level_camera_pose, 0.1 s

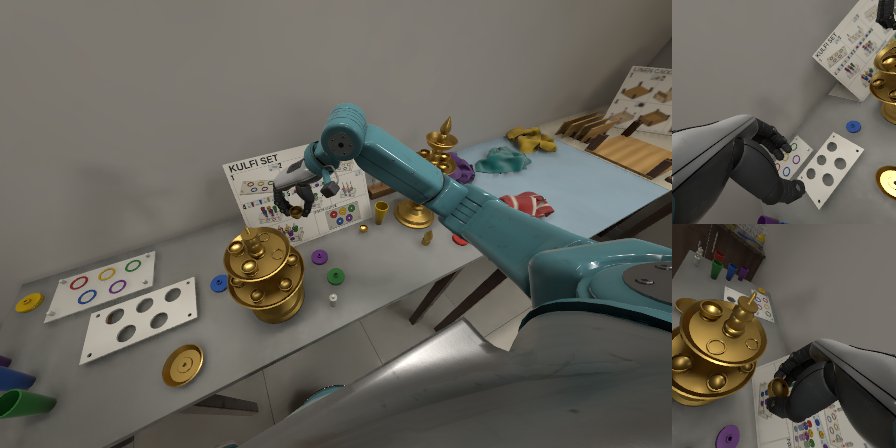R -90 369 364, 0 100 0, -96 0 29, 23, tips 15 29 124, 24 67 126, 7 66 125. L -476 280 97, 0 100 0, 24 0 -97, 42, tips 15 -18 124, 24 -75 126, 6 -75 125. Base. Head -26 49. Camera 617, 0 75 66, 100 0 0
R477592341500600500404500529023t500500500i500500500m500500500 L381570274500600500524500403042t500500500i500500500m500500500 B500500500 E500500

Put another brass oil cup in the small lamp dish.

R468588334500600500405500532008t501510498i499495499m500495498
